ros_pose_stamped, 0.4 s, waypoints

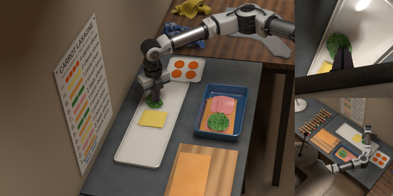R 858 -12 818, 0 0 -100, -74 -68 0, 3. Base. Camera 404 1284 1980, 27 -72 -64, -96 -28 -9
pose: {position: {x: 0.8583, y: -0.0116, z: 0.8176}, orientation: {x: -0.915, y: 0.403, z: 0.000, w: 0.000}}
gripper: {position: 0.0029}
base: {forward: 0.0000, left: 0.0000, turn_left: 0.000}

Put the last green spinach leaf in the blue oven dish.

pose: {position: {x: 0.8449, y: -0.0123, z: 0.8820}, orientation: {x: -0.896, y: 0.444, z: -0.001, w: 0.000}}
gripper: {position: 0.0050}
